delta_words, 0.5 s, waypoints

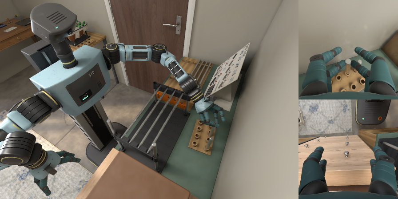R -375 580 167, 0 100 0, 55 0 83, 112, tips 19 -66 131, 19 66 131, -19 66 131, -19 -66 131. L 273 628 386, 55 49 -67, -77 0 -64, 29, tips 19 22 131, 19 -23 131, -19 -13 129, -19 13 129. Base. Camera 835, -6 75 66, 100 7 0

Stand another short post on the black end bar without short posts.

R right 0 tipaway 0t500500500i500500500m500500500r500500500 L left 42 up 109 away 65 cw 1 tipleft 1 open 1t500500500i500500500m500516492r500484492 B500500500
